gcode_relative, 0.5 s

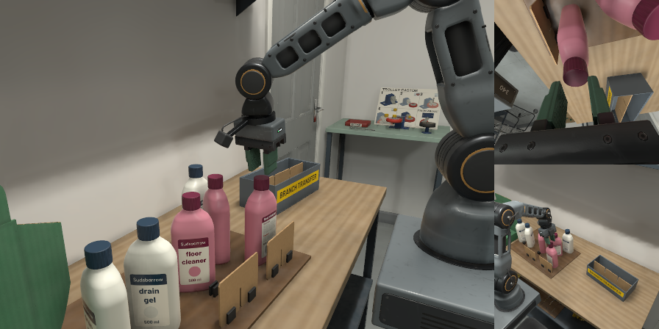R 451 50 238, -1 -18 -98, 99 -11 1, 30. Base. Camera 132 711 456, 46 -84 -28, -88 -48 0

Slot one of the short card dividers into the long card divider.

G91 G1 X-36.8 Y121.7 Z-16.3 A8.2 B-0.6 C1.5 S30.2
